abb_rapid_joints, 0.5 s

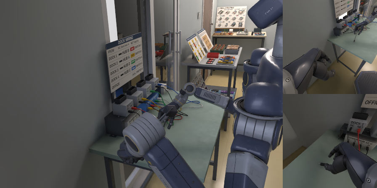R joints 71 37 -69 97 69 -71 6, 484 -186 94, -11 56 -82, 98 20 0, 13, tips 15 27 125, 15 66 125, 6 43 74, -10 40 66, -21 39 60. L joints 79 58 -41 109 95 -107 3, 363 302 273, -15 -34 -93, -91 42 -1, 15, tips 15 -26 124, 15 -68 126, 6 -43 74, -10 -40 66, -21 -39 59. Torso joints 551. Base. Camera 115 797 714, 42 -83 -38, -90 -43 -6
T_ROB_R: MoveAbsJ [70.8,36.7,-68.9,97.1,68.7,-70.6,6.5], vmax, fine, tool0;
T_ROB_R: g_MoveTo 13.0;
T_ROB_R: Set_thumb [14.7,26.9,124.6];
T_ROB_R: Set_index [14.9,66.4,125.0];
T_ROB_R: Set_middle [6.1,43.4,74.2];
T_ROB_R: Set_ring [-10.0,40.2,66.1];
T_ROB_R: Set_little [-21.0,38.7,59.9];
T_ROB_L: MoveAbsJ [79.0,58.3,-41.1,108.7,95.0,-107.1,3.4], vmax, fine, tool0;
T_ROB_L: g_MoveTo 14.6;
T_ROB_L: Set_thumb [14.9,-26.1,124.1];
T_ROB_L: Set_index [15.1,-68.2,125.8];
T_ROB_L: Set_middle [6.2,-43.3,73.8];
T_ROB_L: Set_ring [-9.8,-40.1,66.2];
T_ROB_L: Set_little [-21.1,-38.7,59.3];
Set_torso [551.0];
Set_base [0.0,0.0,0.0];

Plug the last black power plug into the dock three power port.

T_ROB_R: MoveAbsJ [66.5,35.4,-70.8,85.8,73.2,-66.8,-7.0], vmax, fine, tool0;
T_ROB_R: g_MoveTo 12.5;
T_ROB_R: Set_thumb [14.1,27.0,124.3];
T_ROB_R: Set_index [14.8,65.9,124.9];
T_ROB_R: Set_middle [5.8,43.1,74.0];
T_ROB_R: Set_ring [-10.0,40.1,65.4];
T_ROB_R: Set_little [-20.7,38.6,60.0];
T_ROB_L: MoveAbsJ [79.1,58.3,-41.0,108.7,95.1,-107.1,3.5], vmax, fine, tool0;
T_ROB_L: g_MoveTo 14.5;
T_ROB_L: Set_thumb [14.3,-26.3,124.2];
T_ROB_L: Set_index [15.1,-67.7,126.0];
T_ROB_L: Set_middle [6.5,-43.6,73.7];
T_ROB_L: Set_ring [-9.9,-40.1,65.7];
T_ROB_L: Set_little [-20.9,-38.6,59.2];
Set_base [0.2,0.0,0.0];
